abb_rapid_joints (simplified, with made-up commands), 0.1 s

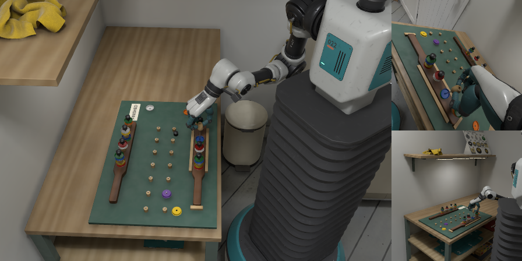R joints -24 19 134 7 -73 18, 317 -282 100, 0 0 -100, 100 -7 0, 7, tips 18 31 106, 19 62 108, 7 45 62, -10 43 56, -22 42 51. Torso joints 441. Base. Camera 837 521 1048, -37 -60 -71, -85 53 0
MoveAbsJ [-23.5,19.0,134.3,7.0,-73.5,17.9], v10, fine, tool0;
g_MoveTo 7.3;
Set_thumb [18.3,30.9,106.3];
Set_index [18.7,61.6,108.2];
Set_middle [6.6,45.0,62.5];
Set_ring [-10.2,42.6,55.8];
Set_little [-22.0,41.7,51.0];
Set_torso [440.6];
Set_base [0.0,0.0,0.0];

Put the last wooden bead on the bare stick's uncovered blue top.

MoveAbsJ [-23.7,18.6,133.1,6.9,-72.2,17.5], v50, fine, tool0;
g_MoveTo 0.0;
Set_thumb [17.9,34.1,104.0];
Set_index [19.4,54.3,104.6];
Set_middle [6.6,45.1,62.5];
Set_ring [-10.7,42.1,56.3];
Set_little [-21.4,41.3,51.3];
